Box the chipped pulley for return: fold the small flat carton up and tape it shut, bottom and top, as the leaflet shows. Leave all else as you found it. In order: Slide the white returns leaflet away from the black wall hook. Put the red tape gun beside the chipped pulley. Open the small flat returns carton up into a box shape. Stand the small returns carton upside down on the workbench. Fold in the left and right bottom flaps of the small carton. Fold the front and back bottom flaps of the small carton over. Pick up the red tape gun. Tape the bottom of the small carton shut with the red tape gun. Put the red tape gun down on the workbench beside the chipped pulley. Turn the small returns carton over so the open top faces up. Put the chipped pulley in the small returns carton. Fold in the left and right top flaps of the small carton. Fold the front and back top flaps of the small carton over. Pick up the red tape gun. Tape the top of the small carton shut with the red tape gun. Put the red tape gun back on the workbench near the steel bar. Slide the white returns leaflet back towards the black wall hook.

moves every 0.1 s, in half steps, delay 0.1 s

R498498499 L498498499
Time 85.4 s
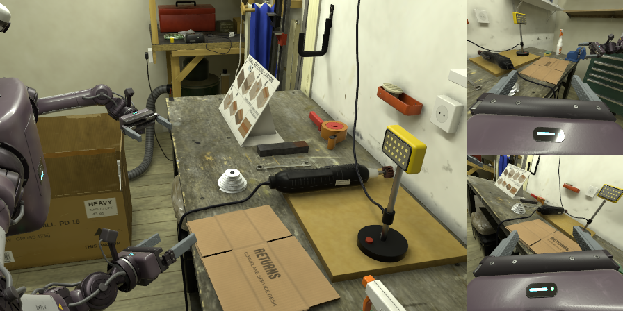C529 R469652426558507581575457450110e428591320 L440643543570507429429503430110e323630552

R507498504501496504500
R524496512504488509460
R543492524507478519500
R561488534508470529500
R563488533506470530500
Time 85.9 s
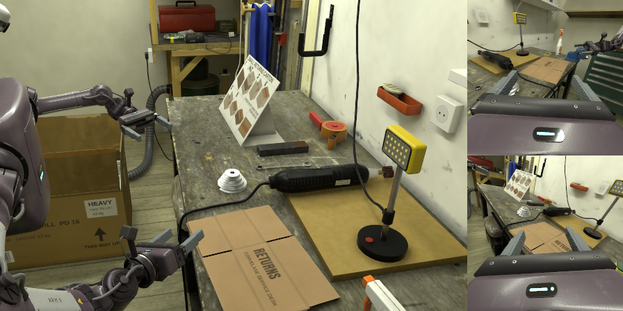C529 R478650432543510589587471461070e429588321 L440643543570507429429503430110e323630552

R552490526504476524500
R544492519504480522500
R543490515501482520500e459636492
R541490516501482520500e486630516
R539490523501480520500e519604534
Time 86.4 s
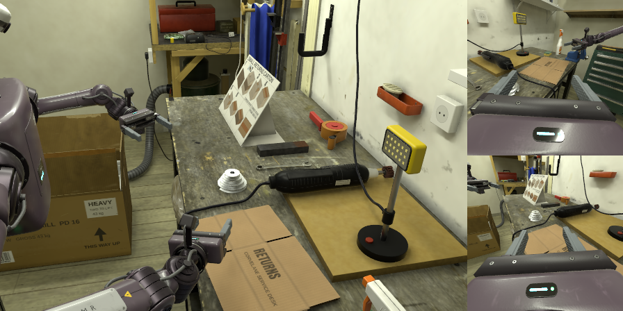C529 R491648437525514596597489477070e422608318 L439643543570507429429503430110e323630551

R540492525499478521500
R543492524498478523500 L500500500
R545490523496478524500
R548488525496478526500
R550488524496476526500
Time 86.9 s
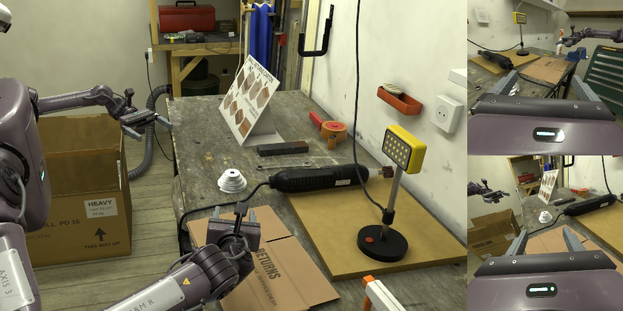C529 R505646445498517598599514499070e439629335 L440643543570507429429503430110e323630551

R550488526495476526500
R550486526492476525500
R543488522493480520500
R531490515493486514500
R523492510495490512500
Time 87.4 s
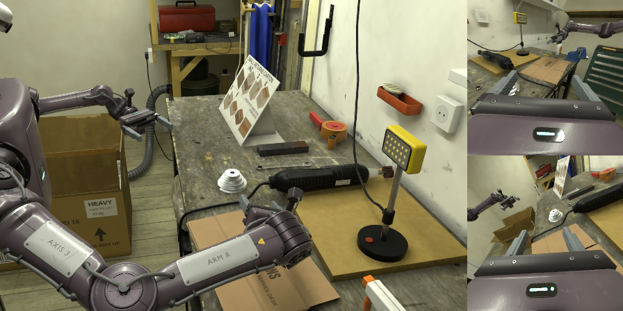C529 R517644452474519595592535518070e462619358 L440643544570507429429503430110e322630551

R521492509495490512500
R523494510495490512500
R528492511495492512500
R532492512493490512500
R529492509493486512500
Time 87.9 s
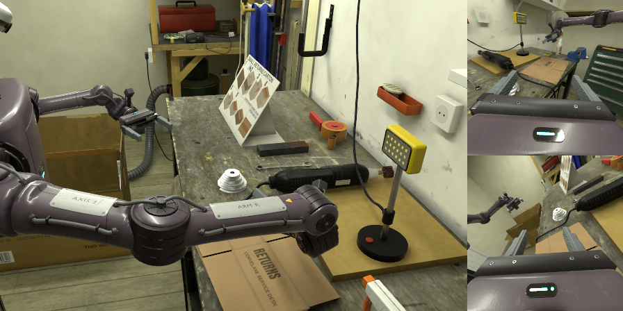C529 R524642455465520592586546523070e470605376 L440643544570507429429503430110e322630551

R513494503496490507500
R498500499
R495502495
R495502495500500500500
hold
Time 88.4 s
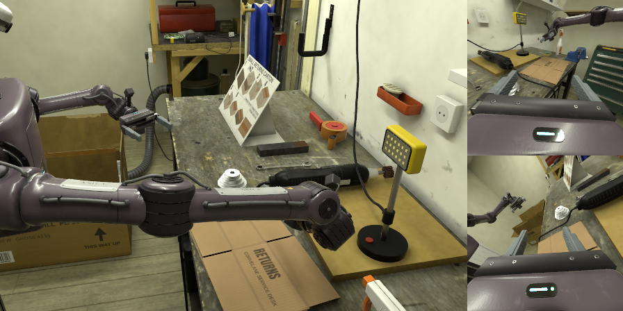C529 R527641455459521589582550527070e471603388 L440643543570507429429503430110e322630551

hold
hold
hold
R495498495
R492496494
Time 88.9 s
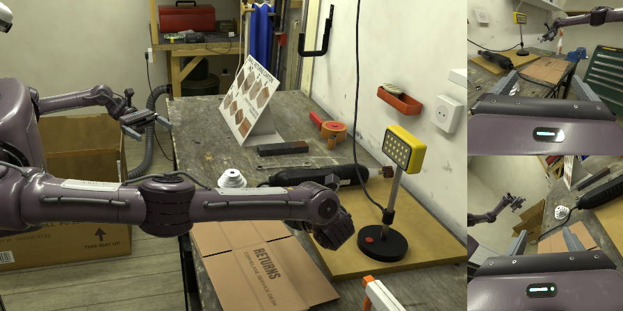C529 R527642456458521588582550527070e471603388 L440643544570507429429503430110e322630551

hold
hold
R495498497
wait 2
B501503500
B503509499
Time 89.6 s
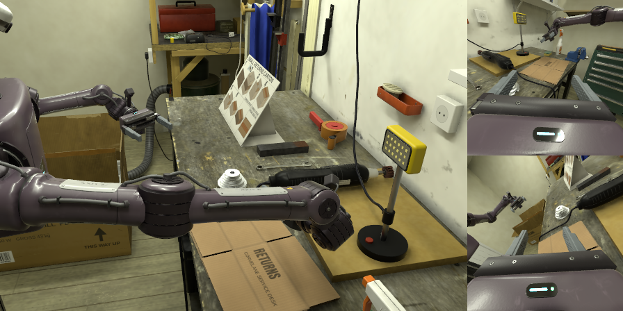C529 R527641455458521589582550527070e471602387 L440643544570507429429503430110e322630551

B506516499
B508522499
B511527499
B513532498
B514537498
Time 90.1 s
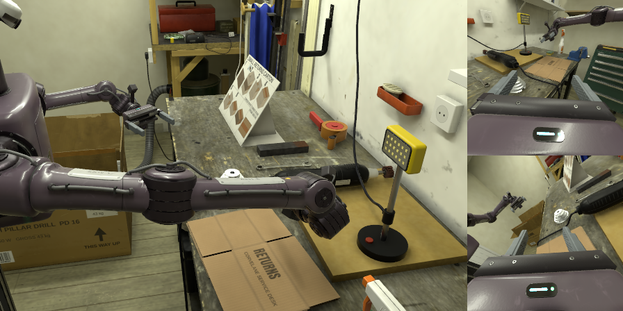C529 R527641468459521589582550526070e471603401 L441643557570507429428503430110e324630566

B515542498
B518546497
B519550497
B520554497
B522557497
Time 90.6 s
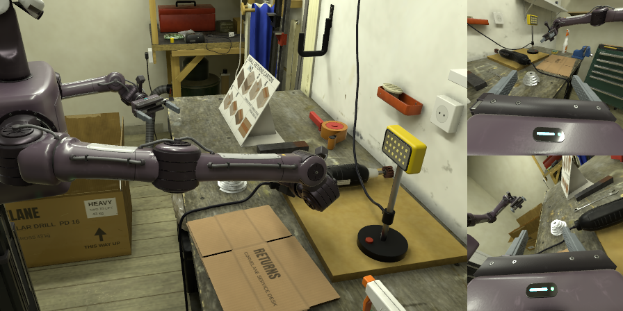C529 R528641494460521589583550526070e471602428 L443643584569507428428503431110e325630594

B523560497
B523562497
B524563496
B524563496
B524564497
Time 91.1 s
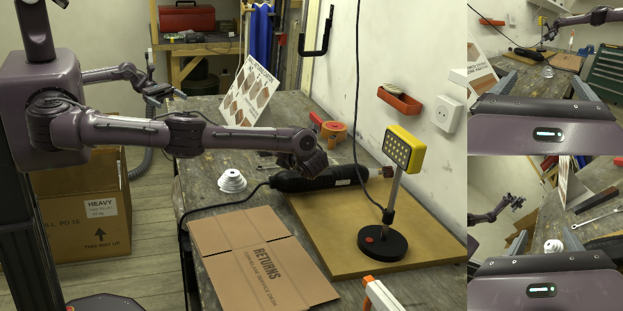C529 R530641525461521590583550525070e472602455 L445643616568507427427503432110e328630623

B524564497
B524563496
B524561496
B523559497
B522557497
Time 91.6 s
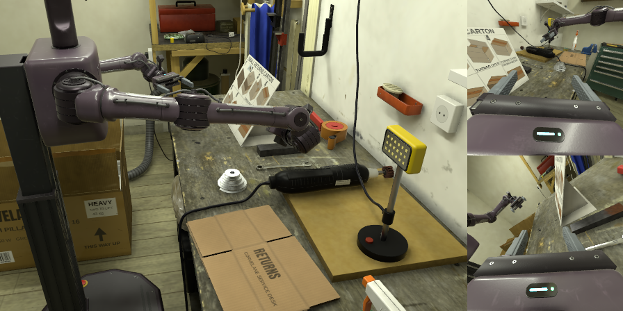C529 R532641564462521590583550523070e474602498 L449643655567507426426503433110e332630668

B520554497
B519550497
B517546498
B516542498
B514537498
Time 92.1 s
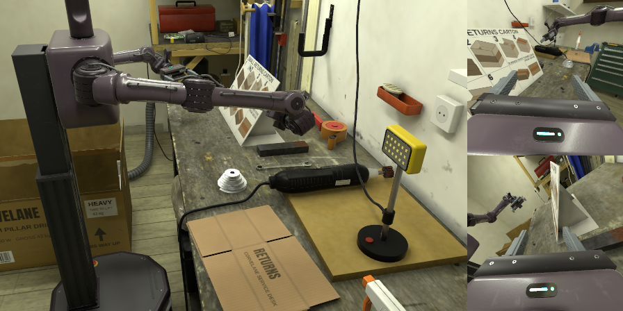C529 R535641591463521591583550523070e475602525 L452643683566507425425503434110e335630697

B512531498
B510526498
B508521499
B506515499
B503509499
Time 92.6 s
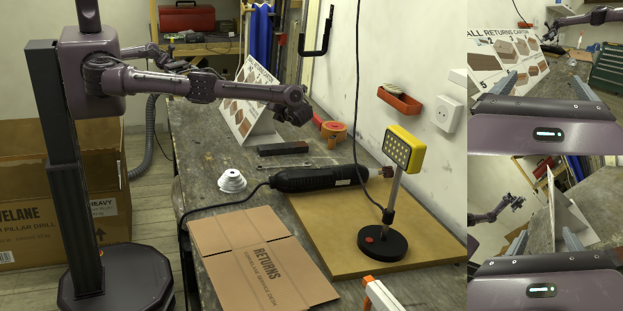C529 R536641603463521591584550522070e476602537 L454643696566507425425503434110e337630710

hold
R495498495
hold
hold
hold
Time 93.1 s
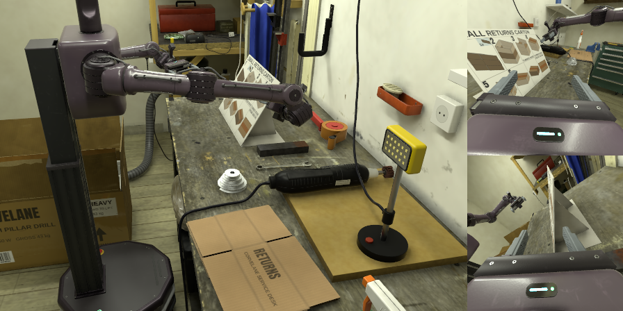C529 R536641604464521591584550522070e476602540 L454643697566507425425503434110e337630712

hold
hold
hold
hold
R489516505500500500480
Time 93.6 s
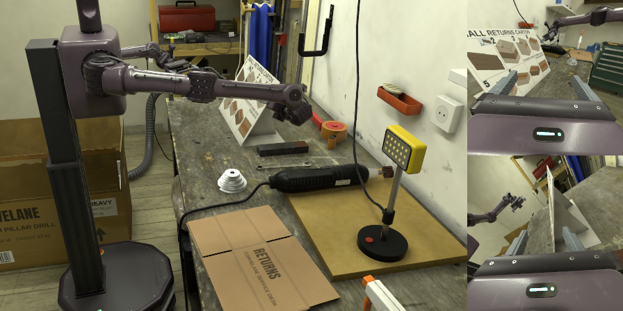C529 R536641605464521591584550522070e476602540 L454643698566507425425503434110e337630712

R482538519
R474560534500502500500
R466574544e495544520
R462564560500502500500e496542530
R463544570e495532535
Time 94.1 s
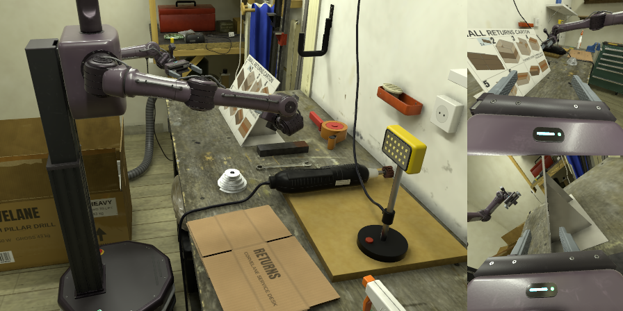C529 R529657616465521591584551521050e475611543 L454643698566507425425503434110e337630712

R470524560
R478512541
R488504518
hold
hold
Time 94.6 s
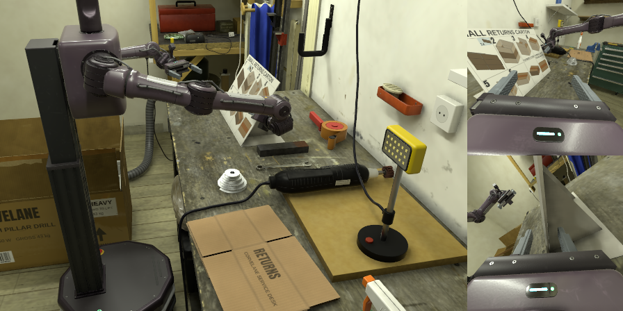C529 R525661626465521591584551521050e474614547 L454643698566507425425503434110e337630712

R495496497500500500460
R495496497500500500460
R495496497500500500460
hold
hold
hold
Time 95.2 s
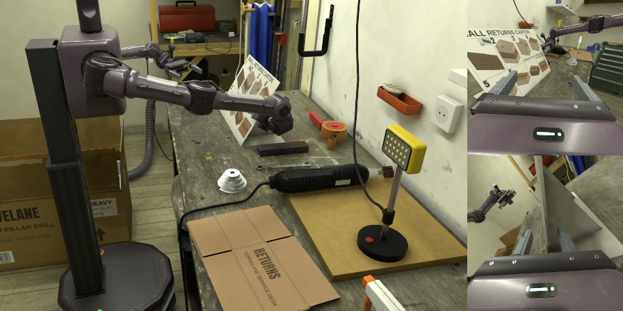C529 R525661626465521591584551521050e474614546 L454643698566507425425503434110e337630712

R495498497502500499460
R495498497502500499468
R495498497500500500500
hold
hold
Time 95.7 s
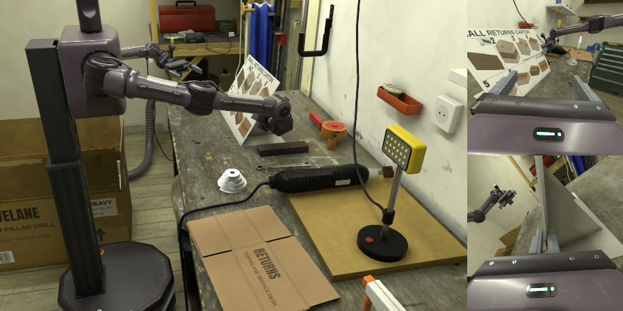C529 R525661626465521591584550521003e474614546 L454643698566507425425503434110e337630712

hold
hold
hold
R488498511
R482498527
R471498549501496502500
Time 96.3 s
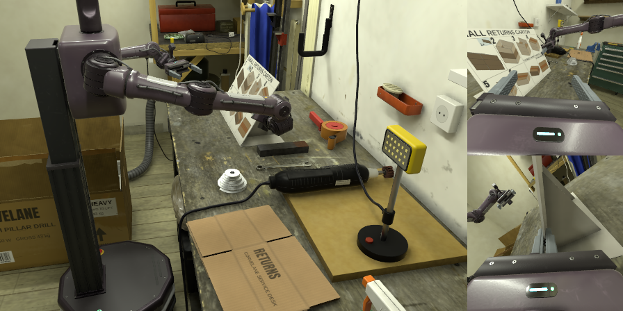C529 R525661627465521591584550521003e474615546 L454643698566507425425503434110e337630712

R463498565e494510541
R458498575501496502500e494510547
R458498577501496502500e492510548
R456498578500494500500e490506550
R456498578e489504553
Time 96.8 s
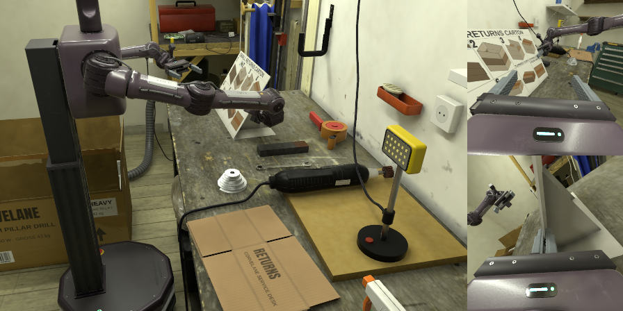C529 R517661645463521590583550523003e473617555 L454643698566507425425503434110e337630712

R456498578501496502500e486502555
R457498580501496502500
R457498580500494500500
R456498578
R458496577500496500500
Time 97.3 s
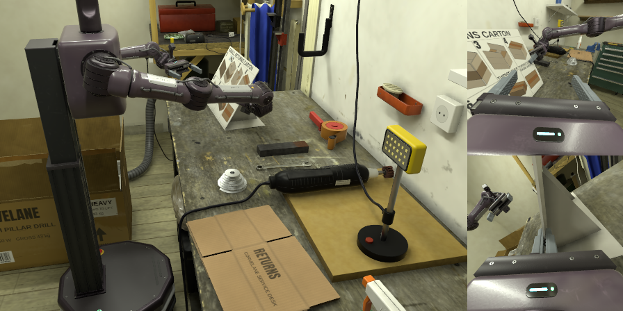C529 R506661670459521589582550526003e468618572 L454643698566507425425503434110e337630712

R458498577500496500500e471494563
R459498573500494500500e470498558
R462498566e468502552
R470498549500496500500e470504543
R477496531500498500540e474502534
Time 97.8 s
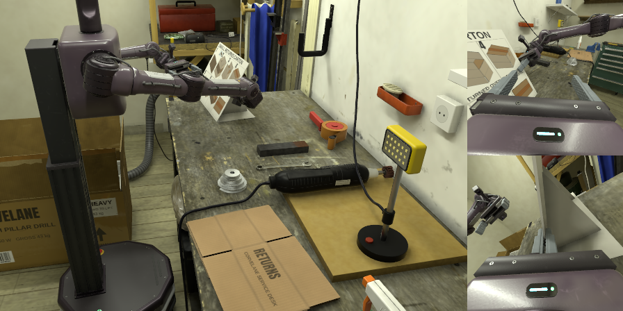C529 R496661691456521588582550529003e461618586 L454643698566507425425503434110e337630712

R486496510500498500540e482504519
R491496498500498500540
R494496493501500502540
R496496493500500500535
hold
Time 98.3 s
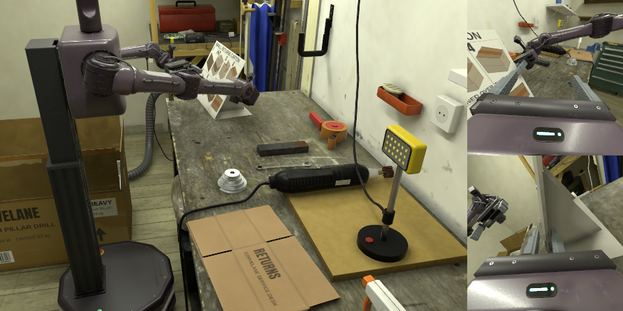C529 R495661695455521587581551530030e459618588 L454643698566507425425503434110e337630712

hold
hold
R494496493
hold
hold
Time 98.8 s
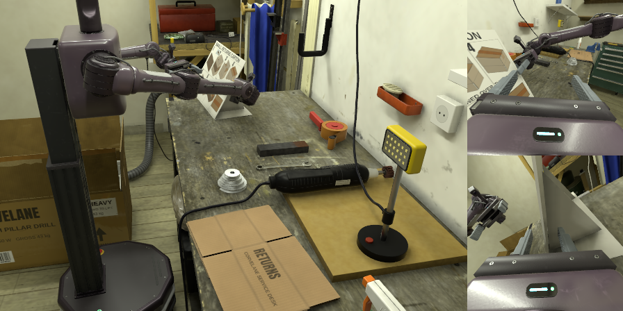C529 R495661695455521587581550530050e459618588 L454643698566507425425503434110e337630712

hold
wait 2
R494494491
R493494489
hold
hold
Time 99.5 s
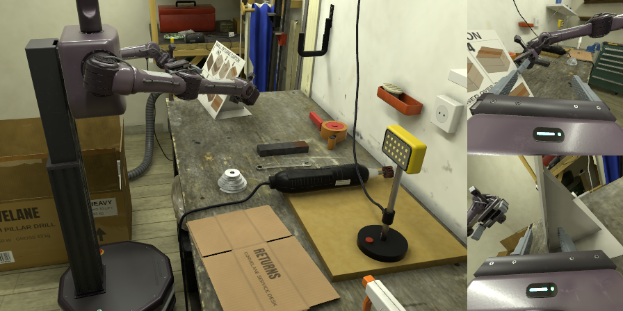C529 R495661694455521587581550530050e460618586 L454643698566507425425503434110e337630712

hold
R501494481e511502480
R513488462e529500453
R526482435e537496436
R530480418e536494426
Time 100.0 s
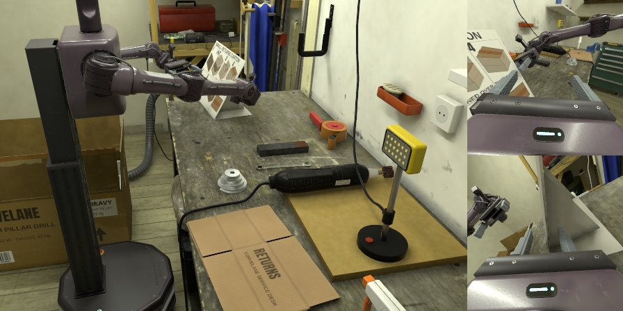C529 R496660691455521587581550529050e464618580 L454643698566507425425503434110e337630712

R514482405e536502402
R494486400500502500500e529514381
R486488398495510497500e514524366
R486488398492518492520
R488488398489522488500
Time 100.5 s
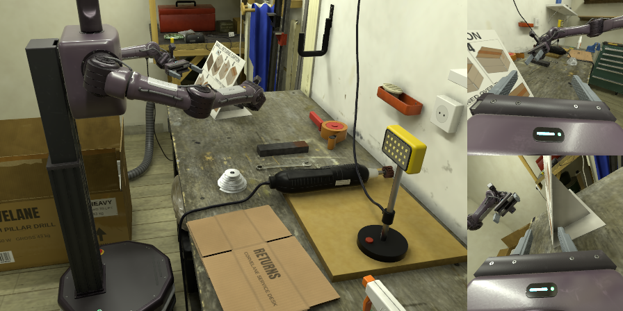C529 R500656664461524589584549523050e472622540 L454643698566507425425503434110e337630712

R490490397486524487500
R490490397486524487500
R491490397487524489500
R491490397487524489500
R491490395486526487500
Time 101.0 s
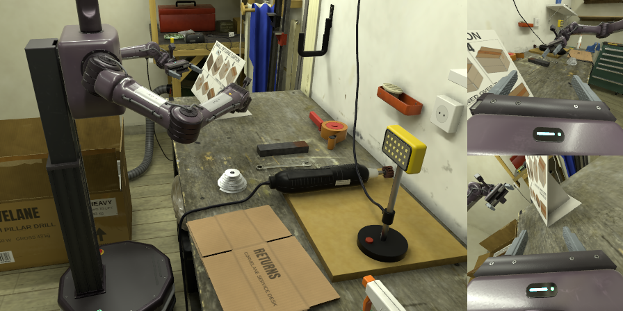C529 R498653635487539591592540496070e461620506 L454643698566507425425503434110e337630712

R491490395486526487500
R493490394489524488500
R493488394489524488500
R493490394486526487500
R493490394486526487500
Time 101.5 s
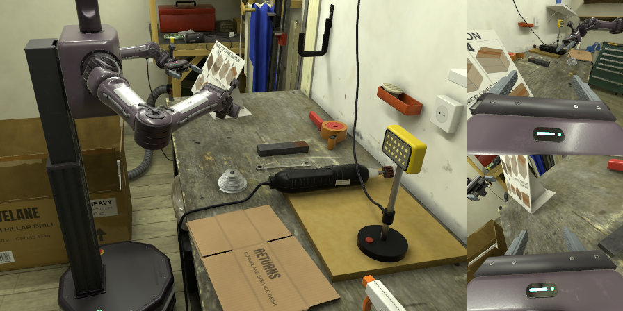C529 R496650606515550585591526468070e441609482 L454643697566507425425503434110e338630712

R492488392486526487500
R492488392487526489500
R492488392487526489500
R493490394486526487500e401436478
R491490397488524487500e400442489
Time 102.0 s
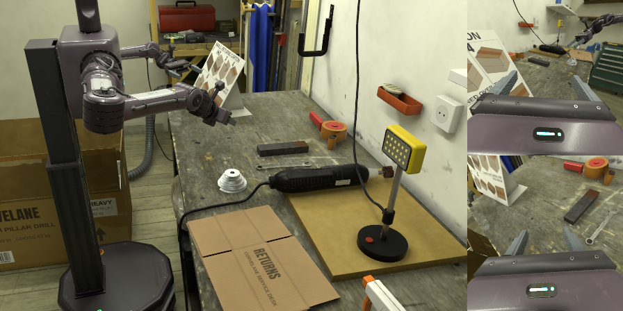C529 R494648580539557572583512446070e420593472 L454643697566507425425503434110e338630712

R494490415491520490500
R495492435492516494500
R497496466495508497500
R499498490
hold
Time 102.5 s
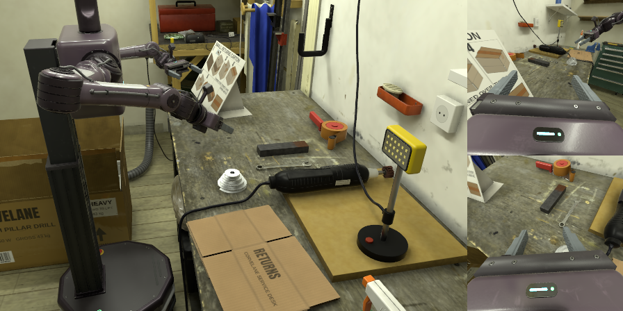C529 R493645560555559560573500432070e400582471 L454643697566507425425503434110e338629713

hold
hold
hold
R498500499
R501502502
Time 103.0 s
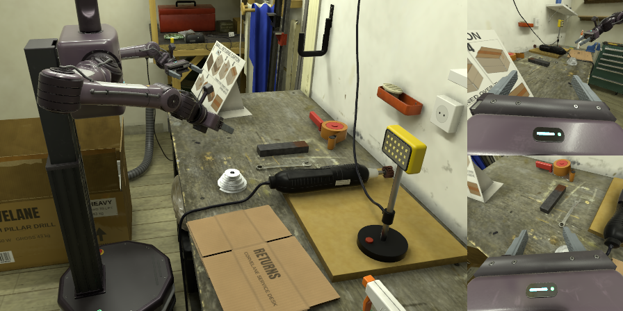C529 R493646560555559560574500432070e400582471 L454643697566507425425503434110e338629713

hold
hold
hold
hold
L513500486504492507485
